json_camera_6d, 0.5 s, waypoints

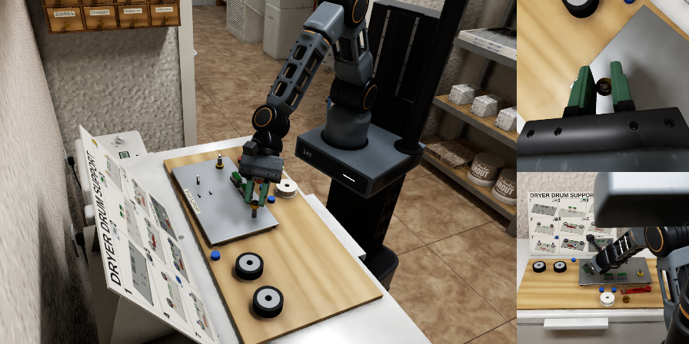R -8 64 905, -20 96 -18, -97 -18 15, 21. Camera 657, 6 -81 -58
{"arm": {"position": [-0.008, 0.064, 0.905], "rotation": [-0.111, -0.201, -0.973, -0.973, -0.177, 0.147], "gripper": 0.021}}

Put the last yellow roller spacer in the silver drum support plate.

{"arm": {"position": [-0.008, 0.076, 0.914], "rotation": [-0.111, -0.200, -0.974, -0.973, -0.177, 0.147], "gripper": 0.011}}
